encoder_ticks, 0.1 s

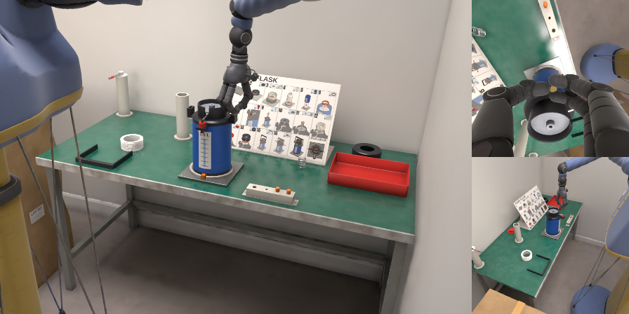R joints 95 65 -112 112 -73 -2 -19, 632 -446 282, -4 3 -100, -90 42 5, 0, tips 0 -12 157, 15 6 159, -15 10 160. Torso joints 876. Base. Camera -838 -968 846, 85 30 -43, 34 -94 2
3128,2785,776,3322,1215,2026,1836,0,0,-12,157,15,6,159,-15,10,160,876,0,0,2048

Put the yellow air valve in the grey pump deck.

3164,2735,771,3320,1195,2069,1883,0,0,-10,156,15,6,158,-15,7,158,874,0,0,2048
